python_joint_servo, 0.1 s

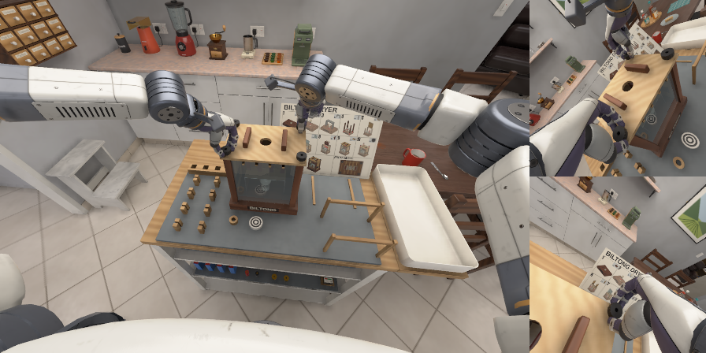R joints 93 20 -91 81 57 -77 72, 676 -52 311, 0 0 -100, 99 -13 0, 20, tips 14 28 124, 24 63 126, 6 63 125, -10 41 57, -22 40 52. L joints 118 51 -121 116 77 -46 44, 538 165 311, -1 1 -100, -89 46 1, 19, tips 15 -29 124, 24 -64 125, 6 -64 125, -10 -41 57, -21 -41 52. Torso joints 865. Base. Head 6 50. Camera 127 8 693, 64 7 -76, 11 -99 0
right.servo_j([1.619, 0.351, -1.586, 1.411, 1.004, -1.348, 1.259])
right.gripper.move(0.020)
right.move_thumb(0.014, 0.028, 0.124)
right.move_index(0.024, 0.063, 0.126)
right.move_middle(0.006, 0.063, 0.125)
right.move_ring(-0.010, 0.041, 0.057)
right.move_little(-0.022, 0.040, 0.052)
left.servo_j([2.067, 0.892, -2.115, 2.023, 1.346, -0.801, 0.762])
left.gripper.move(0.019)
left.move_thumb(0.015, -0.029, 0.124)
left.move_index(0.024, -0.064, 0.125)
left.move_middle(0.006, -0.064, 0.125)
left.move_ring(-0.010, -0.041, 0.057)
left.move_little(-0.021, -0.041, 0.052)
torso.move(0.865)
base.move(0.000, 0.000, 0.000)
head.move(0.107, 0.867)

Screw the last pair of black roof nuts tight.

right.servo_j([1.632, 0.241, -1.608, 1.311, 0.988, -1.554, 1.563])
right.gripper.move(0.004)
right.move_thumb(0.017, 0.044, 0.120)
right.move_index(0.022, 0.054, 0.123)
right.move_middle(0.006, 0.055, 0.122)
right.move_ring(-0.010, 0.042, 0.056)
right.move_little(-0.021, 0.041, 0.052)
left.servo_j([1.994, 0.931, -2.047, 1.920, 1.692, -0.729, 0.117])
left.gripper.move(0.004)
left.move_thumb(0.016, -0.047, 0.119)
left.move_index(0.023, -0.054, 0.122)
left.move_middle(0.006, -0.055, 0.122)
torso.move(0.867)
